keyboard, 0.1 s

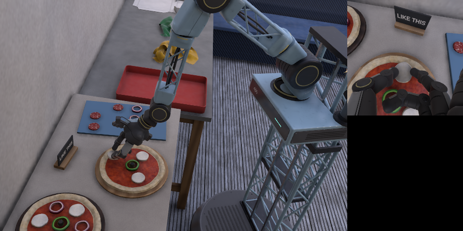R -104 1082 1101, -57 82 -2, -5 0 100, 26, tips 0 -27 175, 30 128 154, 0 22 181, -30 -25 119. Camera 1162, 7 62 78, 99 -12 0

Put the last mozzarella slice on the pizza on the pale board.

> d2 f8 s3 x15
